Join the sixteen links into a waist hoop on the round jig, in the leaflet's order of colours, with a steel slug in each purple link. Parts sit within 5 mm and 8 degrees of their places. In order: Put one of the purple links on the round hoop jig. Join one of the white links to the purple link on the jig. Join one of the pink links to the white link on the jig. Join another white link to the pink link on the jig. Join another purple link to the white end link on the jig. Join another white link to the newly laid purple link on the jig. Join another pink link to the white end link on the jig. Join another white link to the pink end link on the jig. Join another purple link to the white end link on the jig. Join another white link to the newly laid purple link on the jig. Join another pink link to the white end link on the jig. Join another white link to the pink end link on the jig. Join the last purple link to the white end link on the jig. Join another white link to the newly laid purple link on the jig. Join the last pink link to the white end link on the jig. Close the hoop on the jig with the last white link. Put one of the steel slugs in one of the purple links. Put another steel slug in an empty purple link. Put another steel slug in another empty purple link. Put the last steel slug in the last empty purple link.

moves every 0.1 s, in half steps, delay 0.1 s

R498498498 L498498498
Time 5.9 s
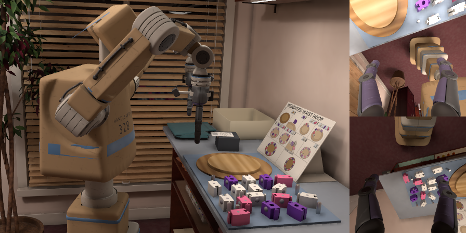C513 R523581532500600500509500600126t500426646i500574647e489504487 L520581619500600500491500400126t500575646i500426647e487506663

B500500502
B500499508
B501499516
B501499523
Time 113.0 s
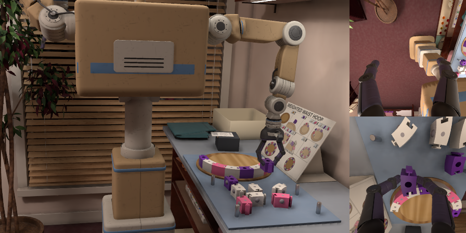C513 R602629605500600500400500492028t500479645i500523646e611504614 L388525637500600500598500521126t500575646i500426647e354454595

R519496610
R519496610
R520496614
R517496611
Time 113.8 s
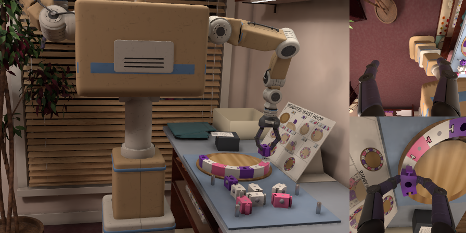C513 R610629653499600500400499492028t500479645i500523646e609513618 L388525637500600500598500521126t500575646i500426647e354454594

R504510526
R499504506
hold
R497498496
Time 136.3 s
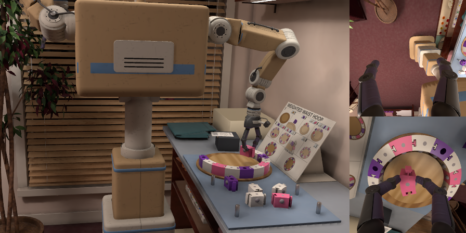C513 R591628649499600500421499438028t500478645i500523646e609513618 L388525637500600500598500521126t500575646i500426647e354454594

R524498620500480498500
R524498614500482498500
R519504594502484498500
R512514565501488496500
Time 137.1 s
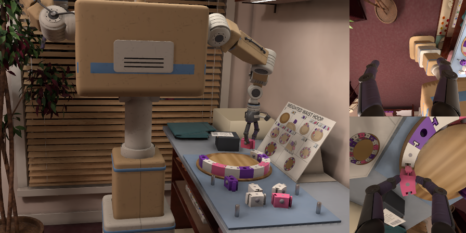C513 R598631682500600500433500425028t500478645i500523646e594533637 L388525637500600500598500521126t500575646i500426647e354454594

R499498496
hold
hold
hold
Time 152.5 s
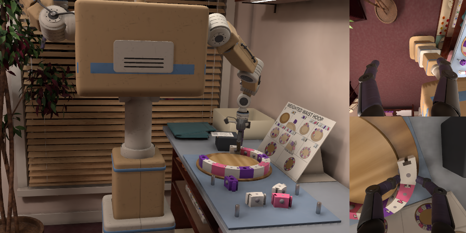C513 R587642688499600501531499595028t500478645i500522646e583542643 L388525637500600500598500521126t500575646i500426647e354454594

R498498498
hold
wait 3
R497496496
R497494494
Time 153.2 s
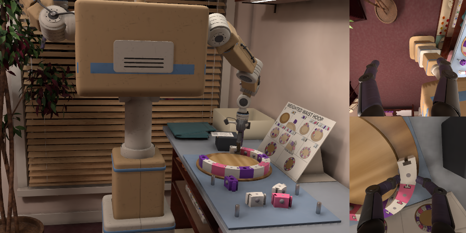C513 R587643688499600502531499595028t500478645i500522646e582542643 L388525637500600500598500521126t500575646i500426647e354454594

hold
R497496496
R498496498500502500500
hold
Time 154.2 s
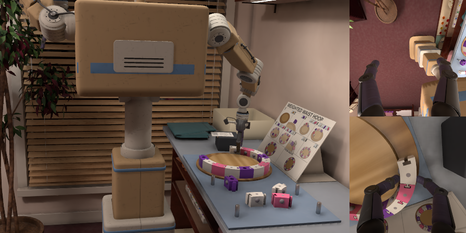C513 R586643688499600501532499595035t500474645i500526646e582542643 L388525637500600500598500521126t500575646i500426647e354454594

Rt500499500i500502500
Rt500499500i500502500
R499490496t500498500
R499478496
R499460492500498500500i500501500
R496442486500492498500
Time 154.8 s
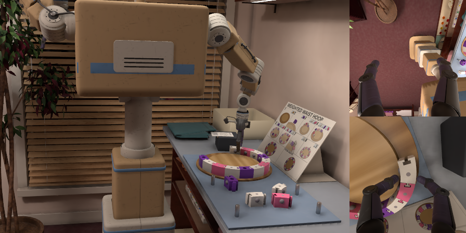C513 R586642688499600501532499595040t500472645i500528646e584542642 L388525637500600500598500521126t500575646i500426647e354454594

R493442469500482500500
R487458443500468500500
R481478418500454500500
R477492400498440500500
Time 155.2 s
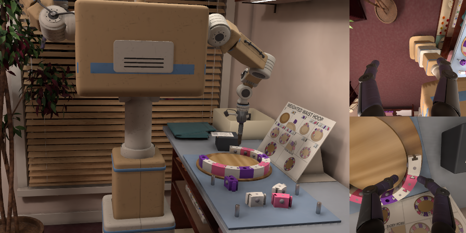C513 R585631682500600502518498598042t500471645i500529646e594536634 L388525637500600500598500521126t500575646i500426647e354454594

R474496387498432500500
R472498385498430502500
R471498379498428502500
R474498381498430500500
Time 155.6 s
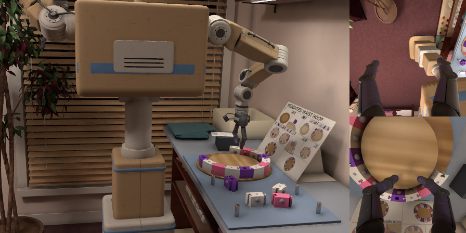C513 R580630659500600501470499595042t500471645i500529646e604527622 L388525637500600500598500521126t500575646i500426647e354454594

R472498381498428500500
R472498385500430500500
R474498381500430500500
R474498381500430500500
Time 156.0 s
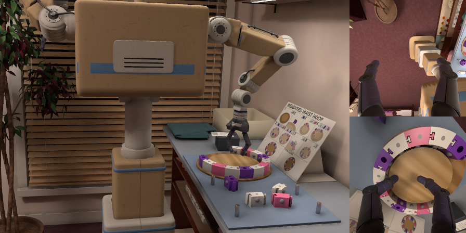C513 R574630634500600500426500567042t500471645i500529646e608519616 L388525637500600500598500521126t500575646i500426647e354454595

R472498385500430502500
R472498387500430502500
R475500392500434500500
R479504406502442500500
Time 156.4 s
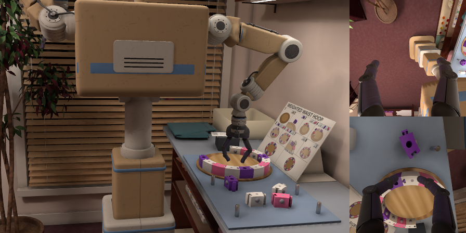C513 R568630609499600500402499520042t500471645i500529646e610518611 L388525637500600500598500521126t500575646i500426647e354454595

R483512428502456500500
R491526453502470500500
R494530477502484500500e491532483
R497518490
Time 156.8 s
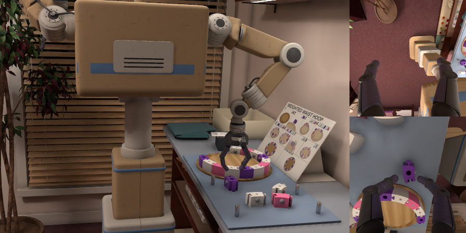C513 R565633593500600500401500486042t500471645i500529646e609525603 L388525636500600500598500521126t500575646i500426647e354454595

hold
R500500498
hold
hold
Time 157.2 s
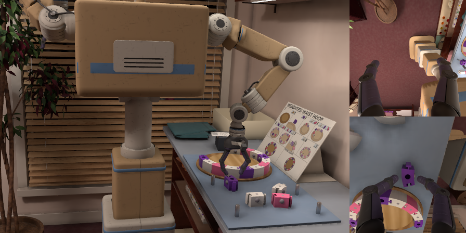C513 R565636592500600500401500483042t500471645i500529646e608527602 L388525637500600500598500521126t500575646i500426647e354454595

hold
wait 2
R500498500
hold
hold
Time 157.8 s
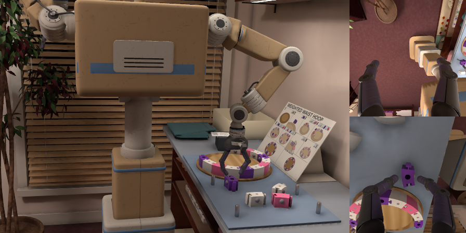C513 R565636592500600500401500483042t500471645i500529646e608527602 L388525637500600500598500521126t500575646i500426647e354454595

hold
R500504498
R499512496
R499520496
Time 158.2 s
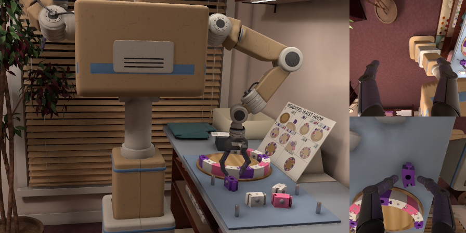C513 R565637592500600500401500483042t500471645i500529646e608528602 L388525637500600500598500521126t500575646i500426647e354454595

R500526498
R498526498
R498524498t500505500i500495500
R500514500t500502500i500495499
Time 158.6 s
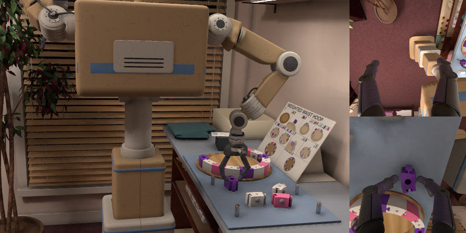C513 R565643592500600500401500483041t500471645i500529646e606532601 L388525637500600500598500521126t500575646i500426647e354454595

R500504500t500513497i500479494
R500500498t500504501i500496501
Rt500502500i500498500
Rt500515495i500478492
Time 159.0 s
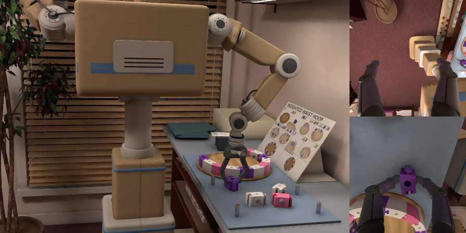C513 R565645592500600500401500483032t500476646i500524646e606533600 L388525637500600500598500521126t500575646i500426647e354454595

Rt500527487i500460478
Rt500532484i500455472
hold
R498490498t500532484i500454472
R498476498
R500454498
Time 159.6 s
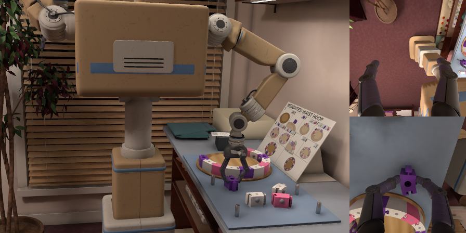C513 R565644592500600500401500483028t500478645i500522645e606533600 L388525637500600500598500521126t500575646i500426647e354454595

R502432498
R499430508500494500500
R502446528500486500500
R503468556500474500500
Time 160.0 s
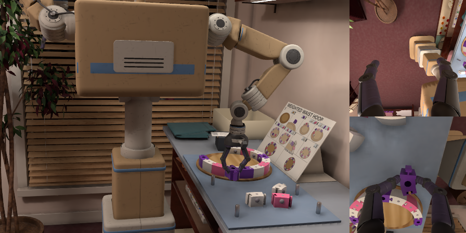C513 R565632593500600500402500482028t500478645i500522645e609524604 L388525637500600500598500521126t500575646i500426647e354454595

R505486584500464500500
R506496602500456500500
R511498612500450500500
R512496618500448498500
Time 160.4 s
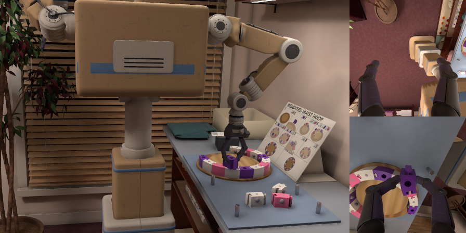C513 R566628610500600500409500458028t500478645i500522645e609518612 L388525637500600500598500521126t500575646i500426647e354454595

R510496616500450498500
R510496618500450500500
R508496618500450500500
R508496618500448498500
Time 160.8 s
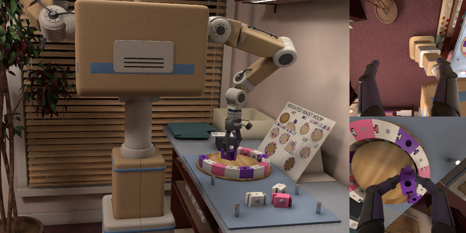C513 R568628636499600500432500426028t500478645i500522645e607522618 L388525637500600500598500521126t500575646i500426647e354454595

R508498618500448498500
R508498616502450498500
R506496618502450500500
R507496614502450500500
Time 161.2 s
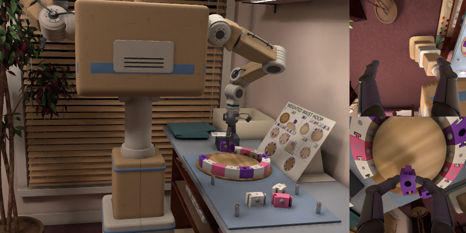C513 R570628662499600500465500406028t500478645i500522645e601531627 L388525637500600500598500521126t500575646i500426647e354454594

R508498602502454498500
R505502588502460498500
R503510562502472498500
R503512534504484497500
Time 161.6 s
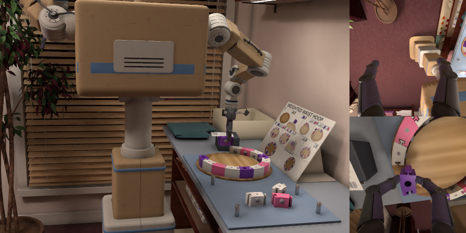C513 R572629685499600499499499400028t500478645i500522645e589535641 L388525637500600500598500521126t500575646i500426647e354454594

R502508512
R500502500502498498500
hold
R500498498
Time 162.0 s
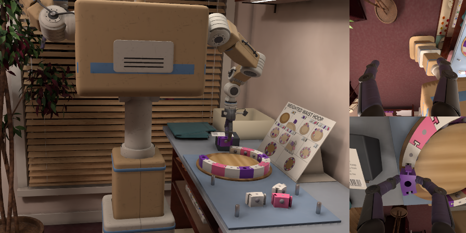C513 R572631690499600500506500400028t500478645i500522645e585536644 L388525637500600500598500521126t500575646i500426647e354454594

R500498498
hold
hold
hold
R499496494
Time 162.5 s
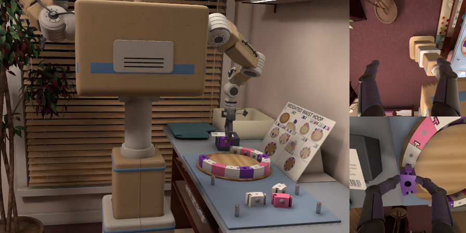C513 R572631690500600500506500400028t500478645i500522645e585537645 L388525637500600500598500521126t500575646i500426647e354454594

hold
hold
hold
R498496498
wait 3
